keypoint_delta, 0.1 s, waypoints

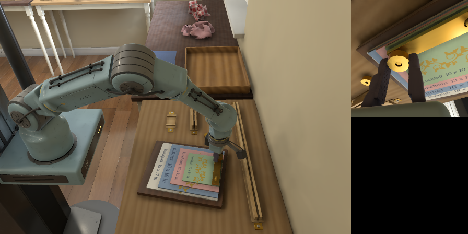R 116 753 647, 0 100 0, -49 0 -87, 27. Base. Camera 819, -2 65 76, 100 4 0

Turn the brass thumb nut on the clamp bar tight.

R496501503493500469506500528 B500499500
